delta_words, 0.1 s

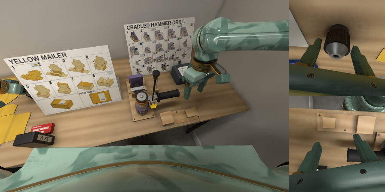R 202 363 233, 11 97 -20, -88 0 -48, 65. L -656 512 328, 2 93 38, -100 1 4, 60. Base. Camera 554, 0 86 51, 100 0 0

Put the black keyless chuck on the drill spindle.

R right 0 L down 12 near 1 tipaway 0 B500500500
